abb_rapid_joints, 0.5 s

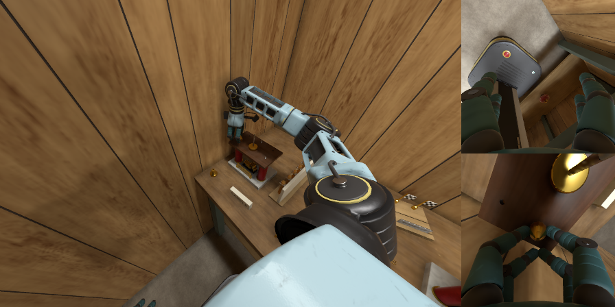R joints 57 62 -44 81 -107 102 68, 503 -438 931, 0 1 -100, -54 84 1, 19, tips 19 -18 131, 19 18 131, -19 7 129, -19 -6 129. L joints -42 12 0 132 -150 81 -40, 239 171 709, 11 -37 -92, 67 -65 34, 112, tips 19 66 131, 19 -66 131, -19 -66 131, -19 66 131. Torso joints 671. Base. Head -42 45. Camera 112 -56 1374, 53 -47 -71, -67 -74 0
T_ROB_R: MoveAbsJ [56.7,61.7,-44.2,80.7,-107.4,102.5,68.0], vmax, fine, tool0;
T_ROB_R: g_MoveTo 19.3;
T_ROB_R: Set_thumb [18.7,-17.9,130.7];
T_ROB_R: Set_index [18.6,17.7,131.3];
T_ROB_R: Set_middle [-18.6,6.6,128.7];
T_ROB_R: Set_ring [-18.6,-6.2,128.6];
T_ROB_L: MoveAbsJ [-41.8,11.7,0.0,132.5,-150.2,80.9,-39.9], vmax, fine, tool0;
T_ROB_L: g_MoveTo 111.7;
T_ROB_L: Set_thumb [18.6,66.1,131.1];
T_ROB_L: Set_index [18.6,-66.1,131.0];
T_ROB_L: Set_middle [-18.6,-66.1,131.0];
T_ROB_L: Set_ring [-18.6,66.1,131.0];
Set_torso [670.8];
Set_base [0.0,0.0,0.0];
Set_head [-41.9,44.9];

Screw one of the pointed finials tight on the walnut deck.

T_ROB_R: MoveAbsJ [56.1,66.2,-46.9,87.4,-103.6,100.6,11.3], vmax, fine, tool0;
T_ROB_R: g_MoveTo 32.1;
T_ROB_R: Set_thumb [18.7,-23.5,130.7];
T_ROB_R: Set_index [18.6,24.1,131.3];
T_ROB_R: Set_middle [-18.6,22.4,130.7];
T_ROB_R: Set_ring [-18.6,-22.4,130.6];
